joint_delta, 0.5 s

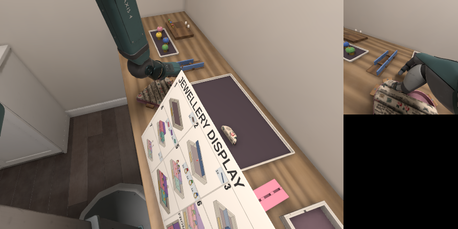R joints 64 70 102 -39 43, 349 -510 925, 50 -9 -86, -12 -99 3, 16, tips 15 25 125, 15 69 126, 6 44 64. Torso joints 874. Base. Camera -169 -298 1396, 55 -23 -80, -42 -91 -2

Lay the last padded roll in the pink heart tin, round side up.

R501457531512499499t500501500i500500500m500500508
